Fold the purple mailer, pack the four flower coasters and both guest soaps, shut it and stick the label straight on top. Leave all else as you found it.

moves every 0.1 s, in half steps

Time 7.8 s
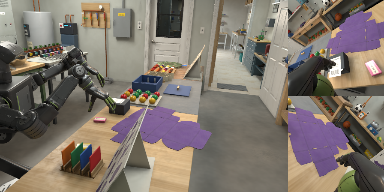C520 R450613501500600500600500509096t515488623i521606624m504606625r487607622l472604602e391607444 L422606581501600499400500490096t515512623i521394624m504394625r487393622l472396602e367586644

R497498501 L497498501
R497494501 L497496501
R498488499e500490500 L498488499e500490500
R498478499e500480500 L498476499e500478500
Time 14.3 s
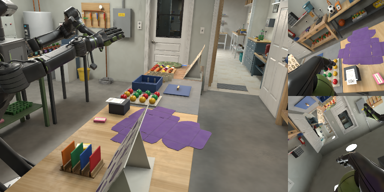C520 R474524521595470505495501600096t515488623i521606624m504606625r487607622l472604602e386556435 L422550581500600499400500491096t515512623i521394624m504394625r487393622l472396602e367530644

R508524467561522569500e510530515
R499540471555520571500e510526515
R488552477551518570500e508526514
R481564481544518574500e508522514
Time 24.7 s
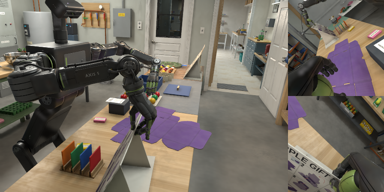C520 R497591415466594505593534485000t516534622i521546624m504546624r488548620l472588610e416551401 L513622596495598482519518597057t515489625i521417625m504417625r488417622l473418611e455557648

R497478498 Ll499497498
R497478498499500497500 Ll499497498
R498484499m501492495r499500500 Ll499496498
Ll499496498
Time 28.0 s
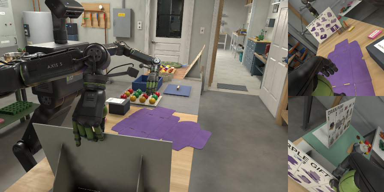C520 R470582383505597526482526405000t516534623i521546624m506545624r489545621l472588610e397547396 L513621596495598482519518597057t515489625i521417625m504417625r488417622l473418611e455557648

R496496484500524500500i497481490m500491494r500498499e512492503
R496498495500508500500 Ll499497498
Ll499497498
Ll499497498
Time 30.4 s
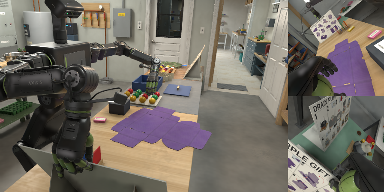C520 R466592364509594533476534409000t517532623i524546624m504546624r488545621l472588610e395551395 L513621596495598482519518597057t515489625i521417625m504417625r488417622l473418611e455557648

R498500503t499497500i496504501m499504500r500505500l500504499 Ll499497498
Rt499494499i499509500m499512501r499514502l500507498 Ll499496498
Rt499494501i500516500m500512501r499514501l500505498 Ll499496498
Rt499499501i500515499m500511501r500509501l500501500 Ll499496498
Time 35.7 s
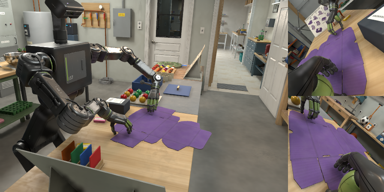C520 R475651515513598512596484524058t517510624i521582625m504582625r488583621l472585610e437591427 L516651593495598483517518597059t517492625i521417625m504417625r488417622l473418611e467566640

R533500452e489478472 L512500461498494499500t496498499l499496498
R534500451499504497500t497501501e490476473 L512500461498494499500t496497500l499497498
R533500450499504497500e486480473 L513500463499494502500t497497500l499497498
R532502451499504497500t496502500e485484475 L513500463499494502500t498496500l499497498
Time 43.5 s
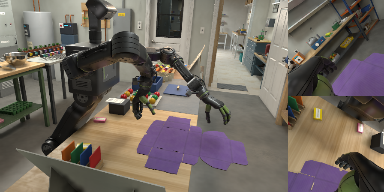C520 R506616496542587474426549546083t515498625i521596625m504596625r487596621l472597606e482527437 L597623499521596480428529563072t515497625i521410625m504410625r488409622l473410609e536556587

hold
hold
hold
hold
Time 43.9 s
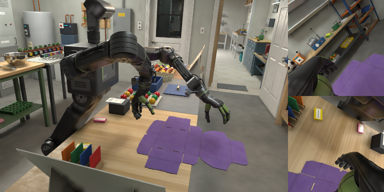C520 R504615495543587474426550546083t515498625i521596625m504596625r487596621l472597606e483527437 L596622497522596481429529564072t515497625i521410625m504410625r488409622l473410609e536556587

hold
hold
hold
hold
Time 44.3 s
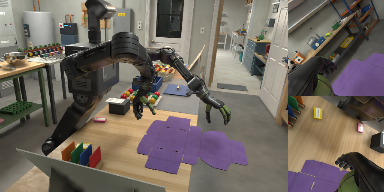C520 R505616495542587474426549546083t515498625i521596625m504596625r487596621l472597606e483527437 L597623498522596481428529564072t515497625i521410625m504410625r488409622l473410609e536557587

hold
hold
Le500512500
Le498534511
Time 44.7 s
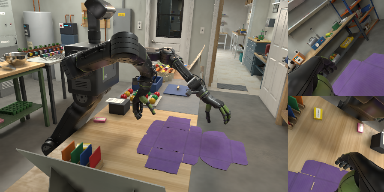C520 R505616495542587474426550546083t515498625i521596625m504596625r487596621l472597606e483527437 L597623498522596481429529564072t515497625i521410625m504410625r488409622l473410609e536557587

Le498542511
L497498501e496546511
Le494546510
Le491550506
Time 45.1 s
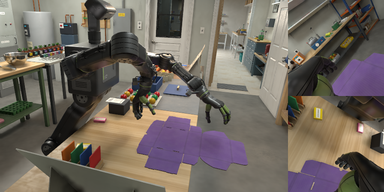C520 R505616495542587474426550546083t515498625i521596625m504596625r487596621l472597606e483527437 L597623498521596481428529563072t515497625i521410625m504410625r488409622l473410609e536567590

Le490552501
Le489550498
Le488548497
L497496501e487546494
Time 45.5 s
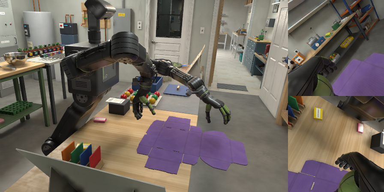C520 R505616495542587474426550546083t515498625i521596625m504596625r487596621l472597606e483527437 L597623498521596481428529563072t515497625i521410625m504410625r488409622l473410609e533577591

Le491530495
hold
hold
hold
hold
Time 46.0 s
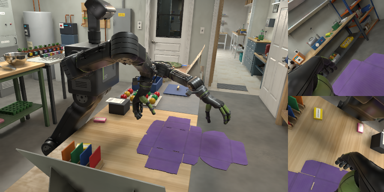C520 R505616495542587474426550546083t515498625i521596625m504596625r487596621l472597606e483527437 L596623498521596481428529563072t515497625i521410625m504410625r488409622l473410609e532581591

R487540506488502481500 L498536496t500497500i500502500m500501500r500505500l499501500
R477582512475502464500 L496576491500502500500t501486500i500508500m500504500r500507500l499503500
R474592517474500461500e569544586 L495590492t500496500i500505500m500505500r500505500l499503500
R478584517478500466500e563592559 L498576496499502497500t500496500i500505500m500505500r500504500l500500499
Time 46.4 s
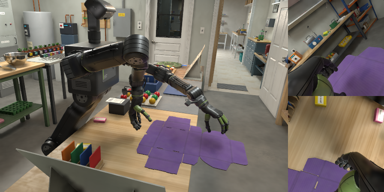C520 R503629496558572462438569538083t515498625i521596625m504596625r487596621l472597606e493530450 L596636496521596481429529564059t516488625i521416625m504413625r488415622l473416611e530587587

R481574512484500472500e545614534 L497568498t500498500m500501500l499498499
R487562506490500478500e525608513 L495558497t501485499i500508500m500503500l499497498
R492548502496500488500e507594497 L497536498t500501500i500501500m500501500l499496498
R495538501e497570486 L496518500500500500500t499504500i500499500m500502500l500497499e496502491
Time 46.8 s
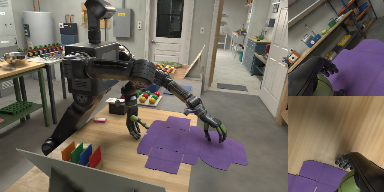C520 R501642498568559456451581532083t515498625i521596625m504596625r487596621l472597606e499553454 L596648496522596480430529565048t516481624i521421625m504416625r488417622l473418611e527592584

R496522500e496538488 L497512501t499508500l499496499e498504492
Re496514491 L497510501
Ri500505500m501505500 L499512502t500503500
Rm501506500r500501500 L500510500l499497499
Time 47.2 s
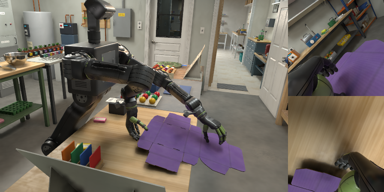C520 R500644498568560457450580532079t515498625i521591626m504591625r487596622l472597606e498558452 L596651496522596480430529565056t515489624i521418625m504417625r488417622l473416611e527593583

Ri500507499m501507500 L498506499
Ri500508499m501508500
Ri500509498m501509500
Ri500510498m501509499
Ri500510498m501510499
Ri500511498
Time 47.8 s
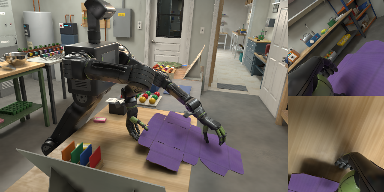C520 R501644498568560457450580533080t515498625i521592626m504593626r487596622l472597606e498557452 L596652496522596480430529565057t515490625i521418625m504417625r488417622l473418611e526594582

Rm501510499 L500498500
Ri500512497m501511499
Ri500512497
Ri499513497m501511499 L498498499t500500499
Ri499513497m500512499
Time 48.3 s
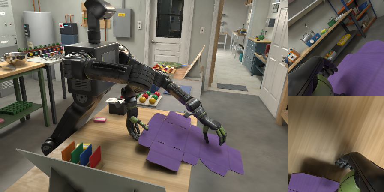C520 R501644498568560457450580532081t515498625i521593626m504594626r487597622l472597606e498557452 L596652496522596480429529565058t515490624i521418625m504417625r488417622l473418611e526594582

Ri499513497
Ri499514497m500512499
Rm501512499
R509502496m501512498e497508493 Lt500500501
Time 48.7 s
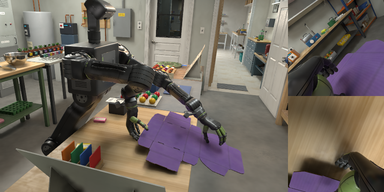C520 R501644498568560457450580532082t515498625i521594626m504594625r487597622l472597606e498557452 L596652496522596480429529565057t515490624i521418625m504417625r488417622l473418611e527594582

R521496492i499515496m501513498e489516479
R533496487e489508479
R544502485m499506499e492500486
R550504483i499505498m499502500
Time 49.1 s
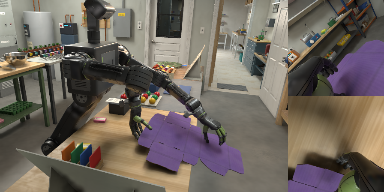C520 R506642496567560457449580532091t515498625i521603623m505604624r487597622l472597606e496558448 L596652496522596480430529565057t515489625i521418625m504417625r488417622l473418611e526593582

R548506482i499503500m499500501
R533504487i499502500m499498501
R516504493i500501500m499497501
Ri500501500m499497501
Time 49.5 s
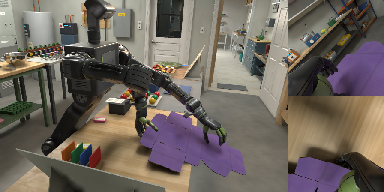C520 R513643494567560457449580532089t515498625i521601624m504602625r487597622l472597606e495556446 L596652496522596480430529565057t515489625i521418625m504417625r488417622l473418611e526594582

Ri500501500m500496501
Ri500501500m500496501
Ri500501500 L497486501
Ri500500499m500498500 L497472501
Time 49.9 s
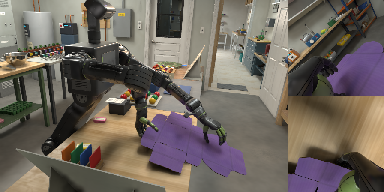C520 R513643494568560457450580532085t515498625i520599625m504597626r487597622l472597606e495557446 L596651496522596480430529565057t515490625i521418625m504417625r488417622l473418611e527593582

Ri501500500 L500456500
Ri501500500 L497446501
L483450509502508501500
Ri501500500 L468462518505518503500
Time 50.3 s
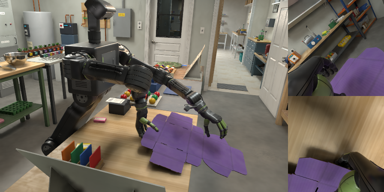C520 R513643494568559457450581532084t515498625i521597625m504596626r487597622l472597606e495557446 L595642496521596480431529566057t515490625i521418625m504417625r488417622l473418611e529590587

Ri500499500 L453480528510526503500
L440498534513534506500
L434508535512536507500
L435508533512536507500
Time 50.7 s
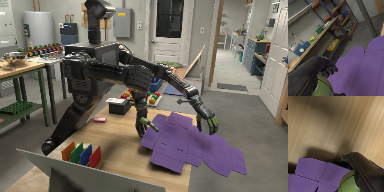C520 R513643494568559457450581532084t515498625i521596625m504596626r487597622l472597606e495557446 L584640503514598484447521582057t515490625i521418625m504417625r488417622l473418611e530585598

L437508534512536507500e503474537
L437508534512536507500e501480533
L435508533512536507500
L435508533512536507500
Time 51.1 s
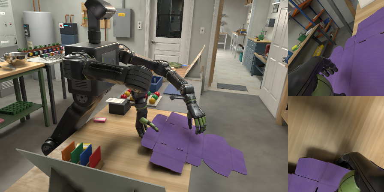C520 R513643494568559457450581532084t515498625i521596625m504596626r487597622l472597606e495557446 L570643511506599491470511595057t515490625i521418625m504417625r488417622l473418611e530581606

L437508534512536507500
L438510533512534507500
L447518526509530505500
L461528518508522502500
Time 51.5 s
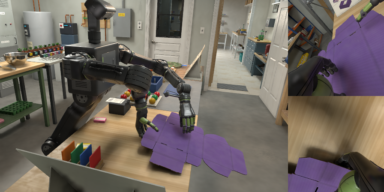C520 R513643494568559457450581532084t515498625i521596625m504596626r487597622l472597606e495557446 L558646518501600498494502600057t515490625i521418625m504417625r488417622l473418611e529581611

L478542510505512503500
L488554504
L493544503t502501500i501500500e497516489
L495528504
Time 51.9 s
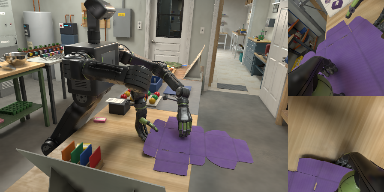C520 R513643494568559457450581531084t515498625i521596625m504596626r487597622l473600605e495557446 L556651519501600499499501600056t513488624i520417625m504417625r488417622l473418611e528584610

Rl498496502 L496528507502500501500t503502500
hold
Rt500503500i500495500m500496500r500495500l498498501
R516494496506496509500l499499500
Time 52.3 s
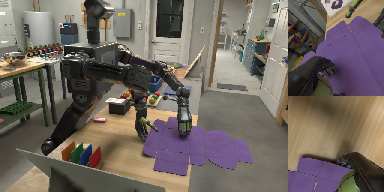C520 R513643494568560457449580531080t515499625i521593625m504594626r488595621l473600605e495557446 L556651519501600499499501600056t514489624i521417625m504417625r488417622l473418611e528583610

R530490493512490519500t500503500i500495500m500495500r500495500l499500500 Lt503501501m499499501
R534484490517492526500t500503500i500496500m500495500r500501500l499502499
R534480490519496530500i500499500r500501500l498502499
R535476493519500530500t500503499m500500499 Lt504502501i501500501
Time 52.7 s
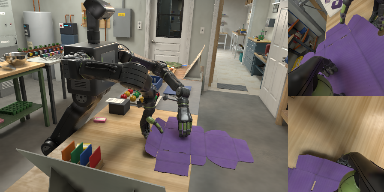C520 R518641492555577469432564536074t515503625i521591625m504592626r488596621l473604602e492553440 L556651519501600499499501600056t514489624i521417625m504418625r488417622l473418611e528583609

R534478495519502530500t500507500r500499500
R535480493519502530500t500501500i500497501m500499500l499499501
R537482492519502530500t500507501i500493501m500496500r499497501l499498501
R542484493519502530500t500514500i499489500m500493500r499496501 L492528509
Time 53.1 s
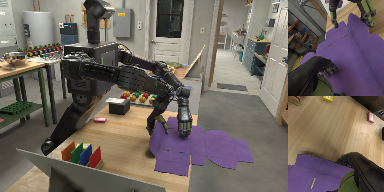C520 R524639491538590478421544542070t515506625i521590626m504593625r488597621l473603603e490555438 L556651519501600499499501600056t515489624i521418626m504418625r488417622l473418611e528583610

R547488491518502527500t501519499i499488500m500492500l499500500 Lt504503501i500499500
R555496491514502523500t501518498i499488499m500492499e519520530 Lm500498501
R557504490510502515500t501510499i500491500m500495500r500497500
R555520491506500509500r500497500
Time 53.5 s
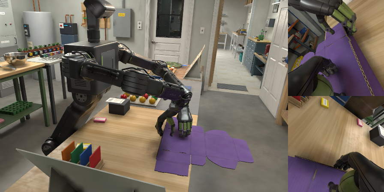C520 R535638489520597489415523547041t516527624i521580626m505586625r487592622l472604603e493559443 L556651519501600499499501600056t515488625i521417626m504417625r488417622l473418611e528583609

R546534493504500505500t500504500i500493500m500497500r500497500
R536542494502500504500t500507498i499488499m500491500r500497500 Lt504504500
R526544495t500507497i499487498m499485499
R503520499499494497500t500501499i500490499
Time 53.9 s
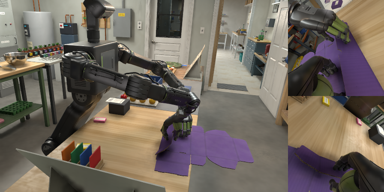C520 R540644488516598492413518546028t517534622i521573625m505581624r487589622l472603603e496566450 L556651519502600499499501600056t514488625i521417626m504417625r488417622l473417611e528583609

R484498504497488493500t499499500i499491499m499488500r500499500
R470482507496484495500t499500500i500492499m500490500r500498500e490472473 Lt505505500
R459472510499484497500m500492499e494466475 Lt505505500
R450480514499482497500t500496501i500499500m500496500r500499500l500501500e489476475
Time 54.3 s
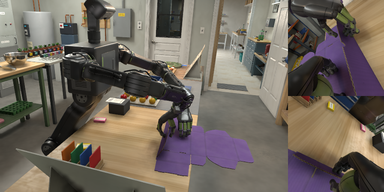C520 R533640490519598493409521535019t516534622i521565624m504569624r487587622l472604603e495562446 L556651519501600499499501600056t515489624i521417626m504418625r488417622l473417611e528583610

R444492515498480499500t500496501i500499500m500497500e489490479 Lt504505500i500499499
R441504516500478500500e492496486
R445508514500480500500t500500501i500498500r500499500l500499501e495496490
R464506509501488503500t500502500m500499500l500499501 Lm500497501
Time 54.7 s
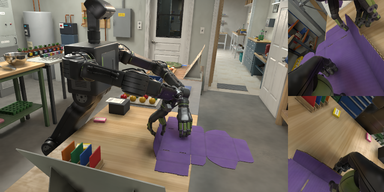C520 R522641494521598495405522521021t516530623i521564624m504568625r488587622l472603603e493560442 L556651518501600499499501600057t515490624i521417625m504418625r488417622l473417611e528583610

R485502505501496503500t500504500i500498500m500499500 Li500500501
Rt499499501i500498501m500496501r500491500l500493503
Rr500495500l500496502
Rt499499501i500498500m500496500r500495500l500495502
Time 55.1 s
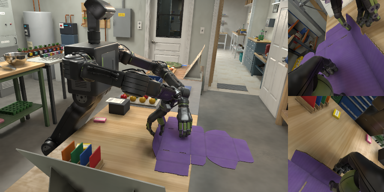C520 R521641494520598496404521520018t515530624i521562625m504564626r488581622l473595607e493560442 L556651519501600499499501600057t515489624i521416625m504418625r488417622l473417611e528583610

Ri500496500m500495500r500495500l500495502 Li499501500
Rt500502500i500496500m500495500l499494502 Lt505505501
Rt500502500i500496500m500495500r500495500l499494501 Lm500496501
Rt500502500i500495500m500495500r500494500l499496500
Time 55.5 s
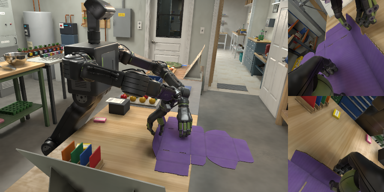C520 R521641494520598496404520520011t515532624i521558625m504558625r488575622l473585610e493560442 L556651519501600499499501600057t515489624i521417625m504418625r488417622l473417611e528583610

Rt500502500m500495500r500494500l500500499
Rt500497500i500496500m500495500r500494500 Lm501496501
Ri500501500m500494500r500494500l499503498 Li500502500
Rt501504499i500497499m500499499r500486500l499494498
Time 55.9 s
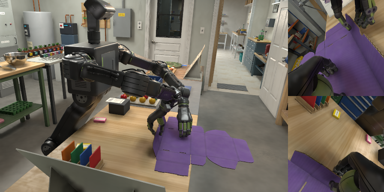C520 R521641494520598496404520520009t515530624i521555625m504553626r488567622l473582611e493560442 L556651519501600499499501600057t515489624i521417625m504417625r488417622l473417611e528583610

Rt502515496i499493497m500498498r500481500l499482498
Rt503525491i499487495m500496496l500471498
Rt502523490i499488494m500494496l500477499 Li499502500
Rt502520491i499487494m501494497r501495497
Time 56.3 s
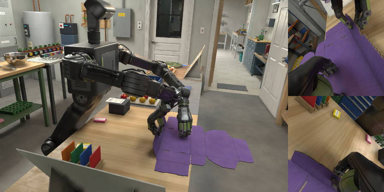C520 R521641494520598496404520520000t516539622i520552624m504552624r487552623l472554610e493560442 L556651519501600499499501600057t515489624i521417625m504417625r488417622l473417611e528583610

Rr501494497
Rl501498499
Rt502520491r500496498l501498499 Lm500496501
hold
Li500502500
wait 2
Lt505506501
Lm499495502l500497499
R501498503
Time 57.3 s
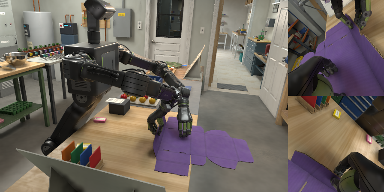C520 R521641494520598496404521520000t515539622i519552624m505552624r487552622l472553609e493560442 L556651519501600500499500600056t515489625i521418625m504417625r488417622l473416611e529583610

Lt505506500
Ll499497499
Li500499500
R502498501
L494524510t505506500i500498500
